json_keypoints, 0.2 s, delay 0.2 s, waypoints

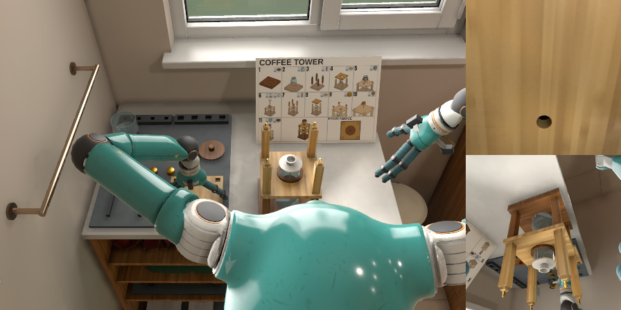R 328 -171 1133, 14 53 -84, -97 24 0, 126, tips 0 -75 146, 12 74 147, -12 74 147. L 374 351 824, 1 -2 -100, 10 -100 2, 126, tips 0 93 134, 12 -93 134, -12 -93 135. Base. Camera -471 95 1971, 67 10 -74, 11 -99 -4
{"right": {"points": [311.5, -234.7, 1233.8, 398.7, -188.9, 1133.6, 257.0, -153.5, 1132.9], "thumb": [0.0, -74.9, 145.6], "index": [11.5, 73.7, 146.7], "middle": [-11.5, 73.7, 146.7]}, "left": {"points": [373.8, 352.7, 944.5, 381.6, 278.1, 825.7, 367.4, 423.5, 823.3], "thumb": [0.0, 92.6, 133.5], "index": [11.5, -92.9, 134.4], "middle": [-11.5, -93.1, 134.6]}, "base": [0.0, 0.0, 0.000]}

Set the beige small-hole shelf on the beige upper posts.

{"right": {"points": [311.1, -234.3, 1234.1, 398.5, -188.5, 1134.2, 256.8, -153.1, 1133.2]}, "left": {"points": [373.9, 352.6, 946.5, 381.7, 278.1, 827.7, 367.5, 423.5, 825.4], "thumb": [0.0, 66.5, 145.3], "index": [11.5, -72.0, 144.9], "middle": [-11.5, -72.9, 145.0]}, "base": [0.0, -0.4, 0.000]}
